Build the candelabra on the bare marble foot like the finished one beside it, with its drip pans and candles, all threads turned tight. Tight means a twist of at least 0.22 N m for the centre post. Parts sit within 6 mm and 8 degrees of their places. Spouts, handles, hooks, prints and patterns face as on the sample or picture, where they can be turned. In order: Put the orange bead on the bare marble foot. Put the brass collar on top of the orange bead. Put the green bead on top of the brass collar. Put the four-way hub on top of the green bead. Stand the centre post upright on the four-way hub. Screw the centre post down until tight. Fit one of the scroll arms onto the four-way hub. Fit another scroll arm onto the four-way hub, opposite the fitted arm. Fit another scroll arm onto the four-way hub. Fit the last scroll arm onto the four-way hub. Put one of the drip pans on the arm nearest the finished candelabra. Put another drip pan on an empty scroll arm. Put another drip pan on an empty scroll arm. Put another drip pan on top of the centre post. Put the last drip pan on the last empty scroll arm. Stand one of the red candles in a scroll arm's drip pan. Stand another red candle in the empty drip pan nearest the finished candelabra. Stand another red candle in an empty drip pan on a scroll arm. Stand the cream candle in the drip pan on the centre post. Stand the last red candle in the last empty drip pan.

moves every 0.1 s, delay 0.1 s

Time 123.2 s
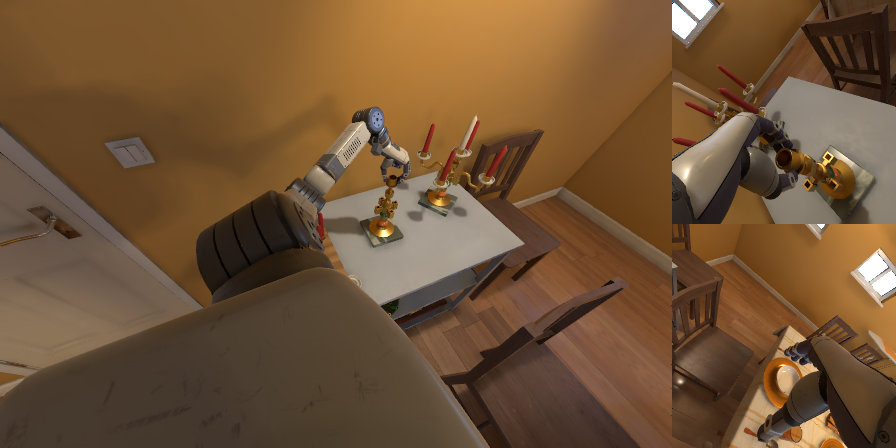C549 R638568188500600500592500539096t515488623i521606624m504606625r487607622l472604602e576557115 L549631415499600500401499483029t514475624i524431625m507431625r490458559l478459553e476604353 E566550

L501500500500443500500r500500502l500500502
L501500499500443499500
L501500499500444500500r500500502
L501500499500444500500r500500502l500500502
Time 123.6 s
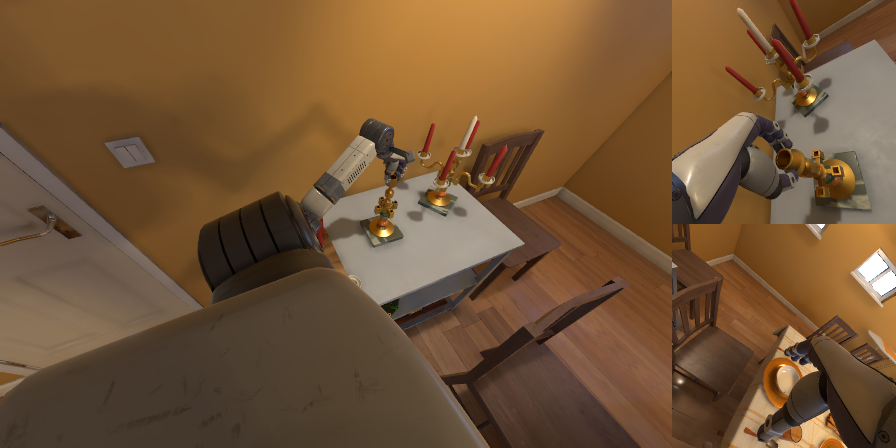C549 R638568187500600500592500539096t515488623i521606624m504606625r487607622l472604602e576557115 L548631415500600500441500420030t514475624i524430625m507431625r490458561l478459555e477613344 E566550

L502500500500443501500t501500500
L502501500500443501500i499500500r500500502
L502500500500442501500l501500501
L502500500499443501500r500502503l501502502
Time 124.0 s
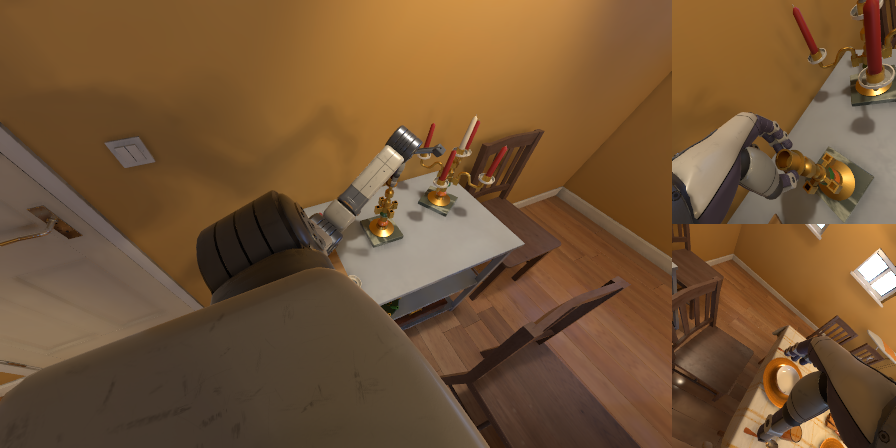C549 R638568188500600500592500539096t515488623i521606624m504606625r487607622l472604602e576557116 L548631415501600500513500401030t515476624i524430625m507431625r490458563l478459557e494616340 E566550

L502500500499444501500r500501501l500501501
L501500499499443501500r500501501l500501501
L501500499499450502500
L502499499499468502500
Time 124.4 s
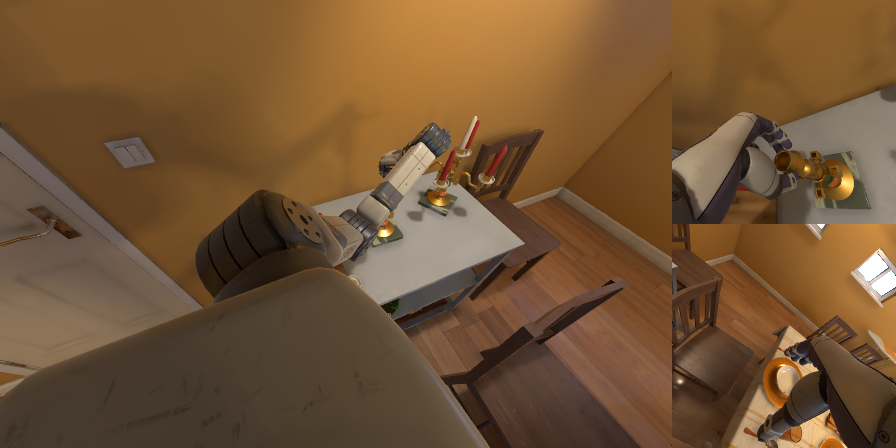C549 R638568188500600500592500539096t515488623i521606624m504606625r487607622l472604602e576557116 L548631415501600500576499435030t515476624i523430625m507431625r490459565l478461558e514609340 E566550

Ll501500501
Lm499500500r500500501
L499500499500500500500
hold
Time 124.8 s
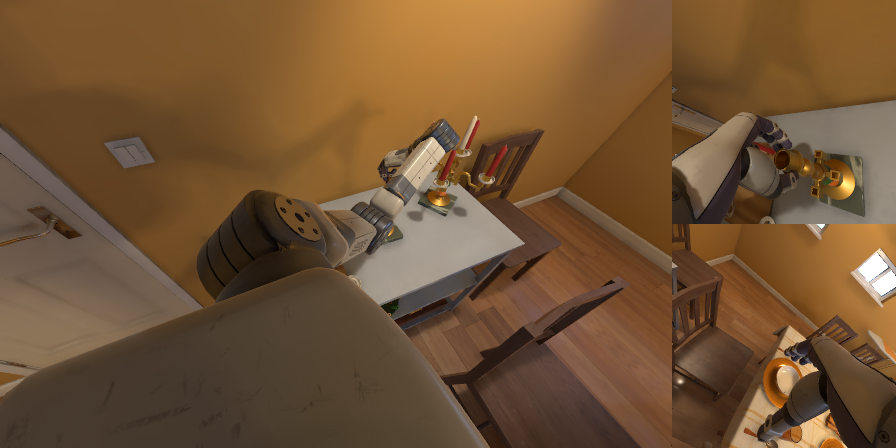C549 R638568188500600500592500539096t515488623i521606624m504606625r487607622l472604602e576557115 L549631415500600500583500444030t515475624i523430625m506431625r490459566l479461559e517606341 E566550

hold
L501500500t500498500i500503500m500502500
L501500500500502500500t500496500i500505500m500505500
L500500500500504500500t500496500i500505500
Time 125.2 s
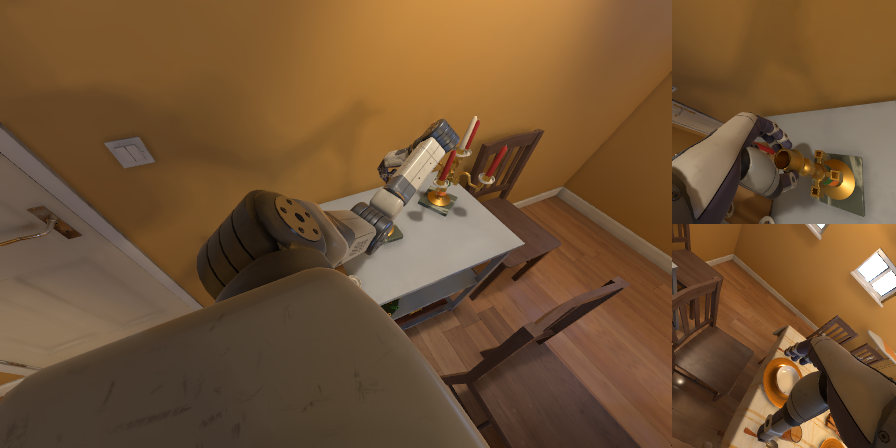C549 R638568187500600500592500539096t515488623i521606624m504606625r487607622l472604602e576557115 L549631415500600500583500444026t515474624i523433625m506432625r490459566l479461559e517606340 E566550

L499500500500509500500t500496500i500505500m501500500
L500500500500525500500t500499500i500501500m500501500
L500500500499543500500t500494499i500502499m500503499r500500499l500500499
L500501500499554500500r500500497l500500497e449523498
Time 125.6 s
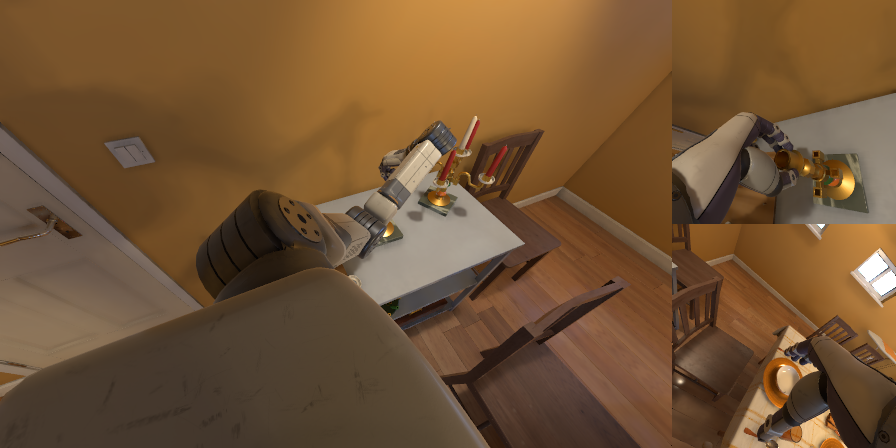C549 R638568187500600500592500539096t515488623i521606624m504606625r487607622l472604602e575557115 L549631415500600500561500421024t516473625i524434626m506433626r490459566l479461559e509612339 E566550

L499500500500556500500t499492498i500505499m500505498
L499500500500556499500r500500497
L499500500500557499500i499503499r500500497l501499498
L499500501500557499500l501499498
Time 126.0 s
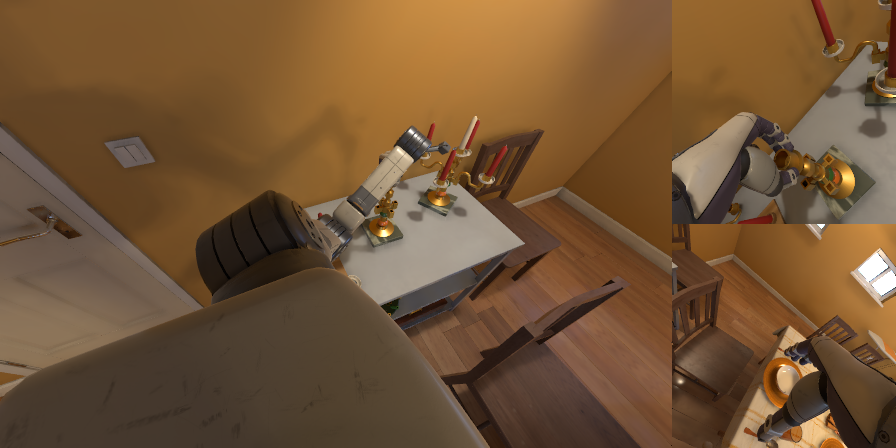C549 R638568188500600500592500540096t515488623i521606624m504606625r487607622l472604602e576557116 L549631415499600499490499401022t516473624i524436625m506434625r490459562l479460556e490616340 E566550

L499500501500557499500m500504499r500500497l500499498
L499500501500557499500
L499500501500557499500r499499498l500500498
L499500502499556499500
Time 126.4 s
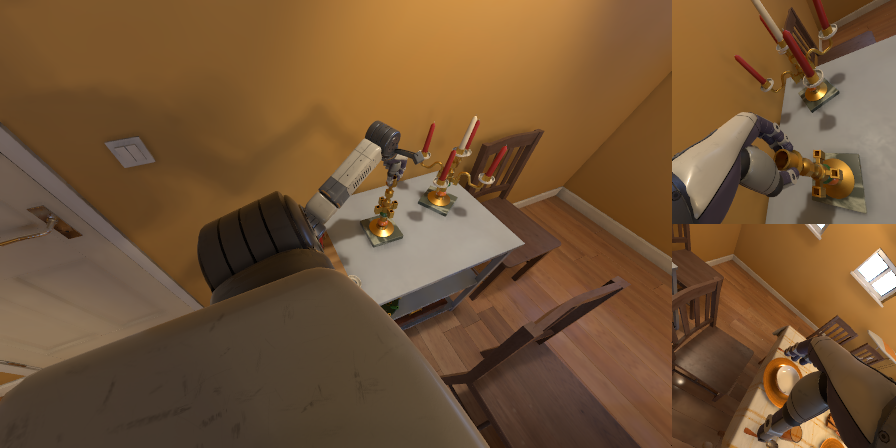C549 R638568188500600500592500539096t515488623i521606624m504606625r487607622l472604602e576557116 L549631415499600500418499443023t517473624i523436625m506434625r490459559l479460553e476611346 E566550

L500499502499556499500
L500499502499556499500t497493498r500499499l500499499
L500500502500557499500e524468526
L500500502499557499500
